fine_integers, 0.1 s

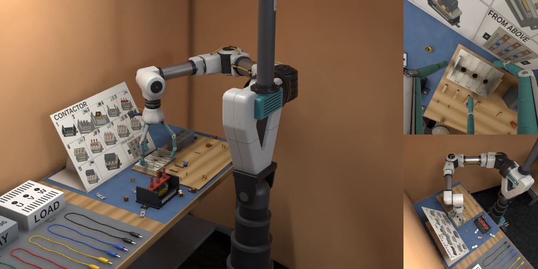R 489 -68 869, 0 0 -100, 10 -100 0, 128, tips 0 -71 200, 61 35 200, -61 35 200. Base. Camera -804 1457 1886, 52 -74 -42, -81 -58 2
48893,-6771,86913,31369,1547,17,12826,0,-7071,19984,6119,3504,20012,-6105,3499,19987,0,0,0

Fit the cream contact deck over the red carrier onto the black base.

48869,-6827,84964,31375,1615,20,12861,0,-7019,19981,6101,3486,20005,-6086,3482,19980,-4,-6,0
